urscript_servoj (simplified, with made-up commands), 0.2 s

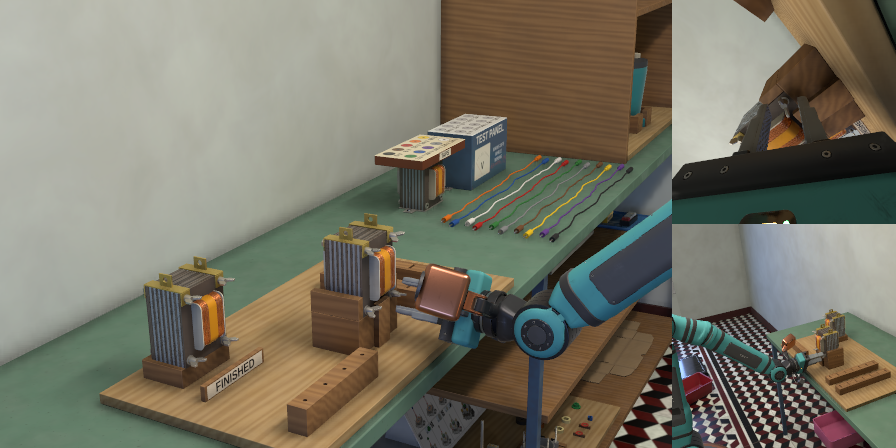R joints -9 -2 136 2 -44 -61, 728 107 87, 99 15 0, -7 50 -87, 34. Base. Camera -61 1214 653, 61 -73 -31, -77 -64 -3
servoj([-0.1654, -0.0375, 2.3732, 0.0274, -0.7673, -1.0661])
rq_move(176)
set_base([0.000, 0.000, 0.0000])

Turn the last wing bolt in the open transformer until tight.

servoj([-0.1660, -0.0404, 2.3742, 0.0285, -0.7645, -1.0675])
rq_move(187)
set_base([0.000, 0.000, 0.0001])
